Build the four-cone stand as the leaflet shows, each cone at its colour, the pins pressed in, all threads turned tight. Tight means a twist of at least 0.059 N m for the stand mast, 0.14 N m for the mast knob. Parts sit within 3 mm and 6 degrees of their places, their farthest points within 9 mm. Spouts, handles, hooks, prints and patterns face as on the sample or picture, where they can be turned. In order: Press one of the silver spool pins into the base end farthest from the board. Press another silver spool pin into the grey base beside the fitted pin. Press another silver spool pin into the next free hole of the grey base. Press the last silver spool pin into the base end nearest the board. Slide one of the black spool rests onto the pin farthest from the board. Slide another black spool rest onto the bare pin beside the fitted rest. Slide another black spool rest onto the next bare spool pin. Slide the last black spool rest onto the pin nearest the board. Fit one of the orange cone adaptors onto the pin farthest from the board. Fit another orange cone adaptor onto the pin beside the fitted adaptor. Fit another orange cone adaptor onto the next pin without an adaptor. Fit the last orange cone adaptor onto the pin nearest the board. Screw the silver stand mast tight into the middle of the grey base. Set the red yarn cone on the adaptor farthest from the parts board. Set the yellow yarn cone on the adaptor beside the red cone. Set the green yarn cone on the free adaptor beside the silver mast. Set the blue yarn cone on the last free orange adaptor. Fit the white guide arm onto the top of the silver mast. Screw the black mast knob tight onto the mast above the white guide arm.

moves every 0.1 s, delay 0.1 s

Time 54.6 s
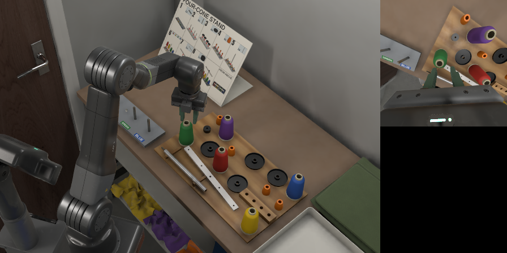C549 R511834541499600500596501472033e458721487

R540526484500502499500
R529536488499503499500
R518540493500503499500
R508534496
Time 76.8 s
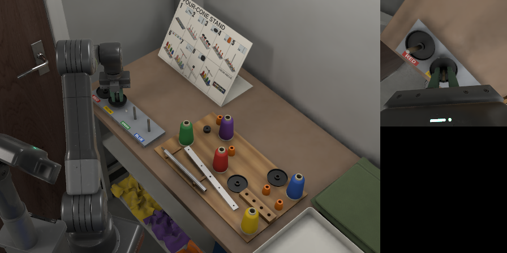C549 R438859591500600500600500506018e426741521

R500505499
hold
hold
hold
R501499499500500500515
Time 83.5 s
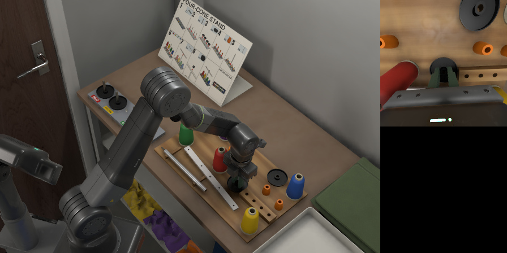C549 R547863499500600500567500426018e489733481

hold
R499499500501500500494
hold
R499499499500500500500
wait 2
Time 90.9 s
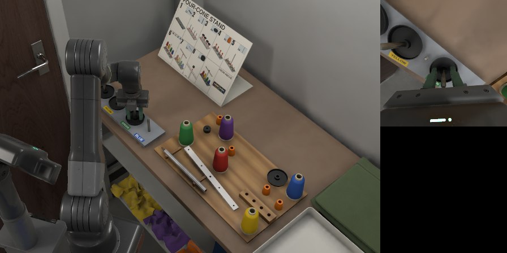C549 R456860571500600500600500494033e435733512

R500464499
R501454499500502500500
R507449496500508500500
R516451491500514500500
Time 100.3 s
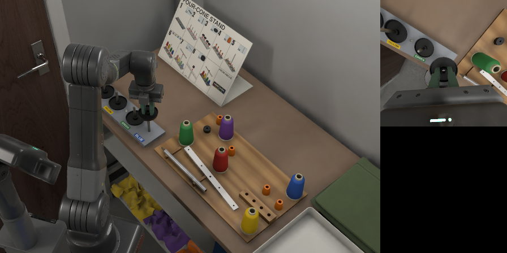C549 R469839557500600500598500481018e440720492

R500504499
hold
hold
hold
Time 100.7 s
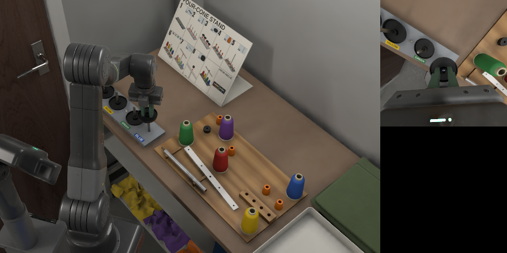C549 R469840557500600500598500481018e440721493

hold
hold
R501499499
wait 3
R500503499
R500507499
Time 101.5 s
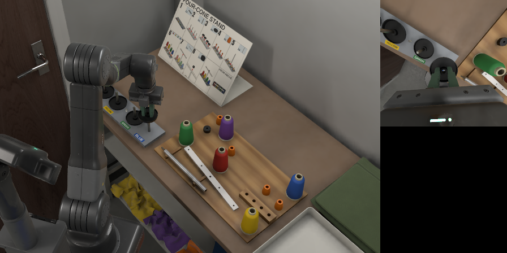C549 R469840557500600500598500481018e441721493

R500509499
R499509499
R499509499
R500509499
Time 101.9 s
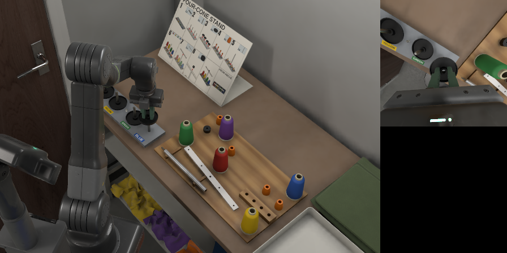C549 R469844557500600500598500481018e441722496

R500512499
R500516499
R500519499
R500520499
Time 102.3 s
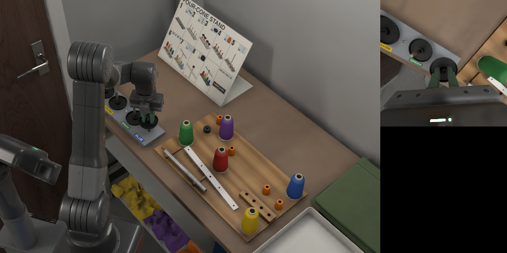C549 R469851557500600500598500481018e442725500

R500519499
R500518499
R500514499
R499509499
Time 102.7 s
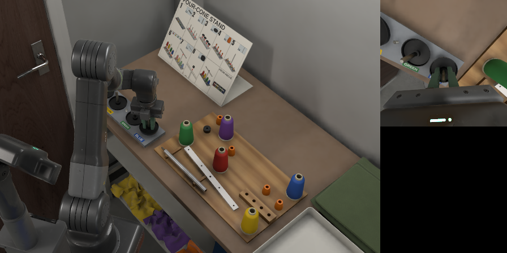C549 R469859556500600500598500481018e443728505

R499504500
hold
hold
hold
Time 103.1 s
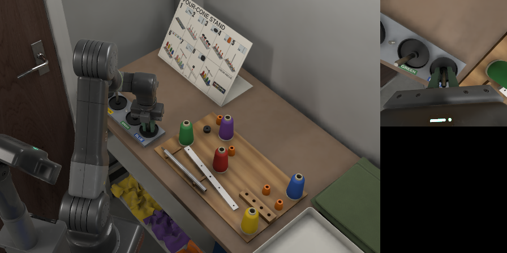C549 R469861557500600500598500481018e443729506

R500500499500500500515
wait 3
R500499499
hold
hold
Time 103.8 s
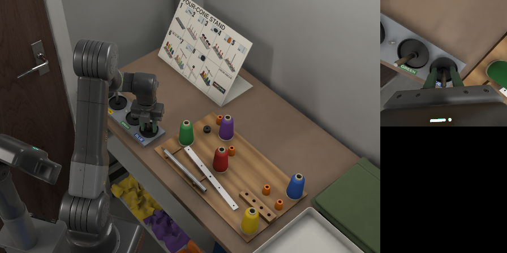C549 R469861557500600500598500481033e443729506

hold
R500491499500500500508
R500480499
R500466499
R502457500
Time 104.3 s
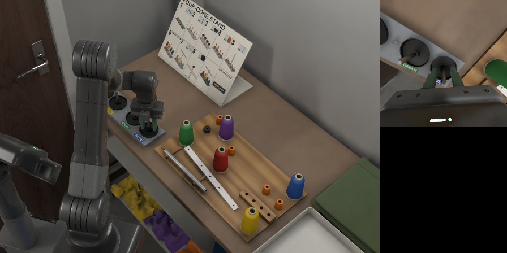C549 R469855557500600500598500481033e442725501

R515459502
R531469505
R543483507500501500500
R550493508500502500500
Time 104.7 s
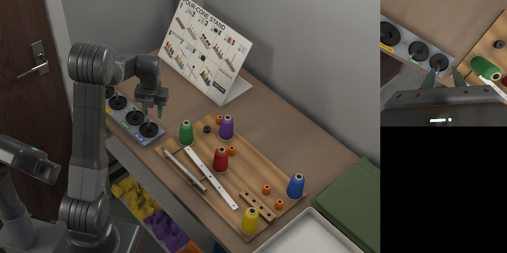C549 R478840558500600500598500481041e446723495

R553499509
R553502509500501500500
R552503508500501500500
R552504508500501499500
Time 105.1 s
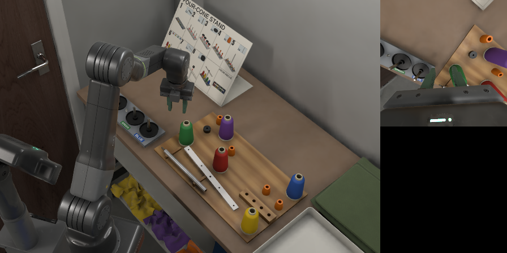C549 R501840563499600500598501479041e458729502

R552505509500501499500
R551507509
R549511508500502500500
R543514507
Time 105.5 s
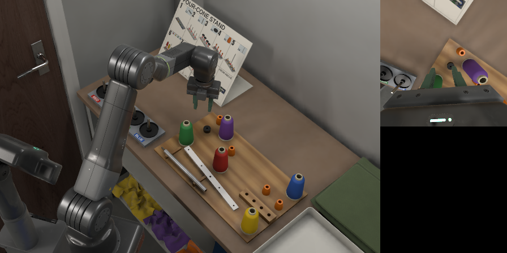C549 R524843567499600500597501477041e471740508

R529516505501501499500
R515515502
R504509500
hold
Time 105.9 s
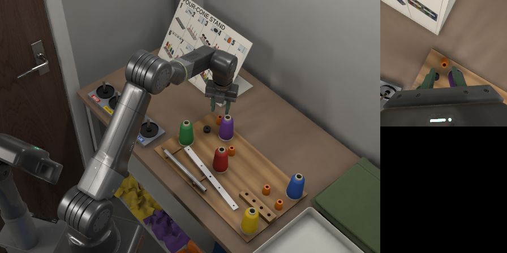C549 R535850568500600500597500476041e477746512

hold
hold
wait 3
R498498500
hold
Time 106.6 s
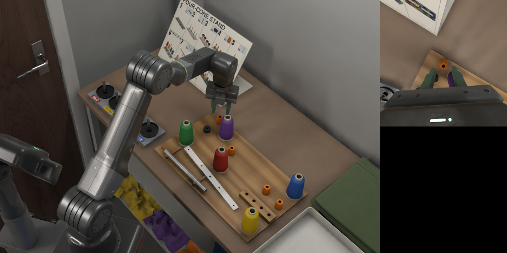C549 R535850568500600500597500476041e477746512

hold
hold
R499508499
R499516500
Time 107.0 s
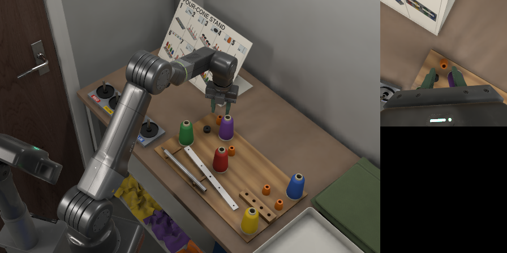C549 R534851569500600500597500476041e477746512

R500522500
R500522500
R499519499
R499512499
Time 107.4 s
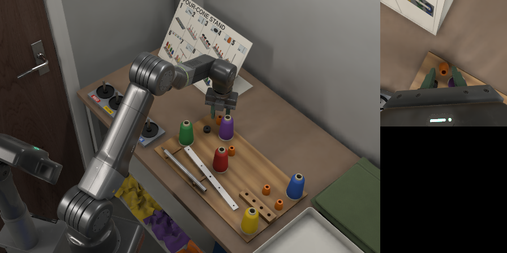C549 R535860569500600500597500476041e479750515

R499506499
hold
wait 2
R499499500500500500483
hold
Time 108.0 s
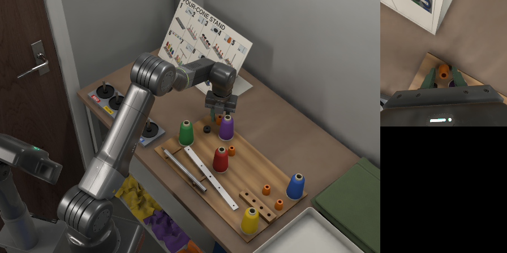C549 R535862569500600500597500476041e479751515

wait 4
R499499499500500500495
hold
hold
R499489499
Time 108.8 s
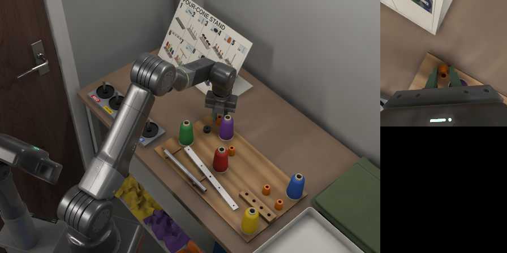C549 R535862569500600500597500476027e479751515

R497479500
R487470504500498500500
R475468508500496500500
R461472512500495500500
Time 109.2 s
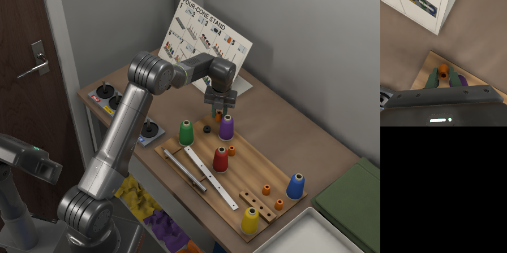C549 R531853570500600500597500478027e474745513

R452480515500495500500
R447486517500495500500
R446489517500495500500
R447491517500495500500
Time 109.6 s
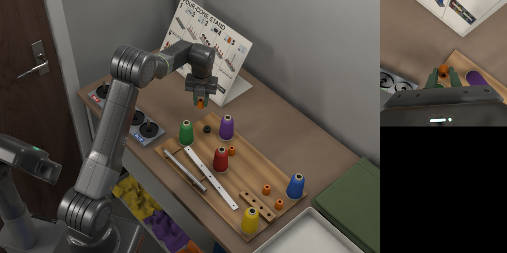C549 R511845577500600500599500485027e461739512

R447491517500494500500
R447492516500494501500
R447491517500495501500
R447491517500495500500
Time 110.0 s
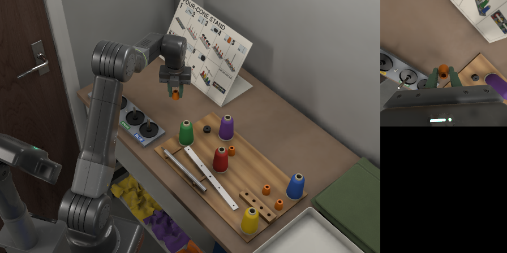C549 R488842584500600500600500493027e449736513

R447491517500495500500
R447492516500495501500
R447492517500495501500
R447492517500494500500
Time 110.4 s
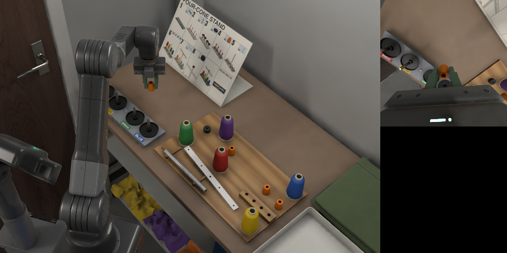C549 R465838592500600500600500501027e438735515

R447493516500494500500
R447493516501495500500
R448495517501495501500
R450499516500495501500
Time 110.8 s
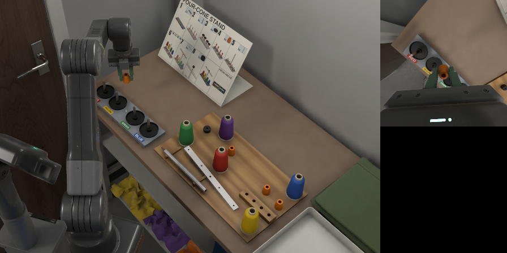C549 R442835599501600500600499509027e427737517

R454504515500496500500
R467509510500497500500
R482512505
R494508501
